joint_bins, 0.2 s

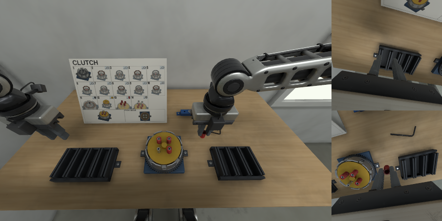R joints 107 42 -109 128 95 -77 83, 327 -132 980, 0 -1 -100, 1 -100 1, 17. L joints 22 90 -22 128 90 -91 38, 310 360 982, 0 0 -100, 0 -100 0, 30. Torso joints 437. Base. Head 0 47. Camera 120 0 1310, 68 0 -73, 0 -100 0

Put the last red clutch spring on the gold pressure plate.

130 87 139 120 139 130 159 0 128 128 128 128 128 127 128 70 127 128 128 128 128 128
